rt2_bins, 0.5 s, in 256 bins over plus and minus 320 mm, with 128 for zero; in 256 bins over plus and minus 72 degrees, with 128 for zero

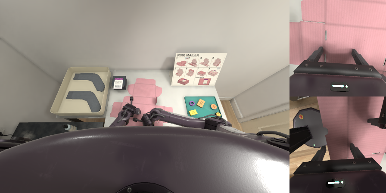R 282 -20 21, 6 -1 -100, 99 -11 6, 80. L 396 92 17, 25 -3 -97, -11 -99 0, 96. Base. Head 0 63. Camera 113 0 857, 45 0 -89, 0 -100 0

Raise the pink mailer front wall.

0 132 128 127 128 128 128 71 128 128 128 128 128 128 32 128 128 128 128 128
